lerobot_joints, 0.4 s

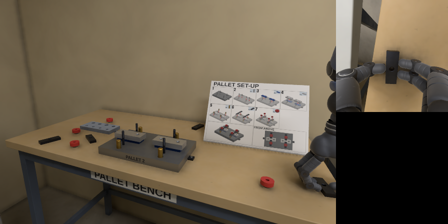R joints 93 93 -127 78 -56 7 -7, 396 -958 861, 0 1 -100, 12 99 1, 27, tips 0 -26 158, 15 24 159, -15 24 159. Torso joints 873. Base. Camera -187 -543 1239, 96 10 -26, 10 -99 1
{"j1.pos": 92.9, "j2.pos": 93.4, "j3.pos": -127.2, "j4.pos": 77.7, "j5.pos": -56.1, "j6.pos": 7.0, "j7.pos": -6.8, "grip.pos": 18, "thumb_x.pos": 0.0, "thumb_y.pos": -25.8, "thumb_z.pos": 157.6, "index_x.pos": 15.2, "index_y.pos": 23.9, "index_z.pos": 159.4, "middle_x.pos": -15.2, "middle_y.pos": 24.2, "middle_z.pos": 159.4, "t1.pos": 873.3, "forward.pos": 0.0, "left.pos": 0.0, "turn_left.pos": 0.0}

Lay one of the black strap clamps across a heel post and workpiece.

{"j1.pos": 92.8, "j2.pos": 93.3, "j3.pos": -127.4, "j4.pos": 77.6, "j5.pos": -55.7, "j6.pos": 7.2, "j7.pos": -6.7, "grip.pos": 6, "thumb_x.pos": 0.0, "thumb_y.pos": -17.1, "thumb_z.pos": 154.1, "index_x.pos": 15.2, "index_y.pos": 15.2, "index_z.pos": 157.0, "middle_x.pos": -15.2, "middle_y.pos": 15.1, "middle_z.pos": 157.1, "t1.pos": 873.1, "forward.pos": 0.0, "left.pos": 0.0, "turn_left.pos": 0.0}
